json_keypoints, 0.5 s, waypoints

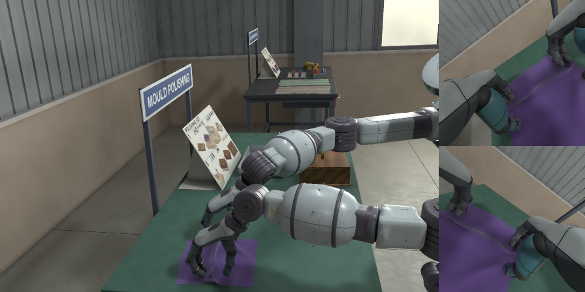R 912 357 29, 0 0 -100, 100 3 0, 46, tips 21 25 153, 30 91 155, 6 91 154. L 900 547 29, 1 0 -100, -100 -2 -1, 47, tips 22 -24 153, 30 -92 155, 6 -91 154. Base. Camera 627 1549 733, 22 -92 -31, -98 -21 -6
{"right": {"points": [912.0, 357.5, 148.9, 879.6, 356.1, 28.7, 945.3, 357.9, 29.0], "thumb": [21.0, 25.0, 153.1], "index": [29.6, 90.9, 154.7], "middle": [5.8, 91.4, 154.5]}, "left": {"points": [899.1, 546.9, 149.0, 866.7, 546.4, 28.8, 933.4, 547.5, 29.3], "thumb": [21.6, -24.3, 152.9], "index": [29.9, -91.5, 154.6], "middle": [5.9, -91.5, 154.5]}, "base": [0.0, 0.0, 0.000]}

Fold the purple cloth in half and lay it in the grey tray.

{"right": {"points": [913.9, 358.1, 140.5, 881.4, 357.1, 20.4, 947.1, 358.3, 20.6], "thumb": [21.3, 25.5, 153.1], "index": [29.6, 91.0, 154.6], "middle": [5.8, 91.5, 154.4]}, "left": {"points": [899.1, 546.9, 141.7, 866.5, 546.3, 21.4, 933.5, 547.4, 22.0], "thumb": [21.6, -23.8, 153.6], "index": [30.0, -91.6, 154.6], "middle": [6.0, -91.6, 154.4]}, "base": [0.0, -0.1, 0.000]}
